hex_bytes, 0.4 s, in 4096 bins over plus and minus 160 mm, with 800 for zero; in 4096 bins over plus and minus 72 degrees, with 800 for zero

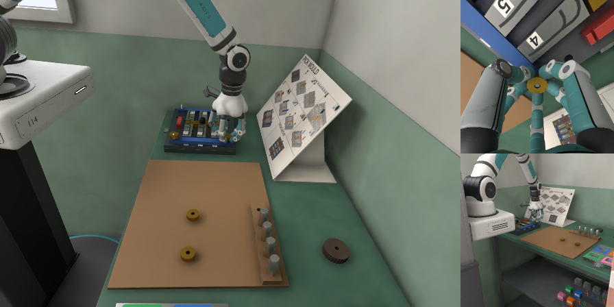R 25 445 753, -1 100 0, 100 1 -7, 23, tips 0 -19 145, 18 -7 145, 12 16 145, -11 16 145, -18 -7 145. Base. Camera 502, 4 56 83, 100 -8 0

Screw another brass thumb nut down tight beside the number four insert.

8008008007F77FED04F2780080080080080080080F7FE80A8008008007FC8107F1800800800
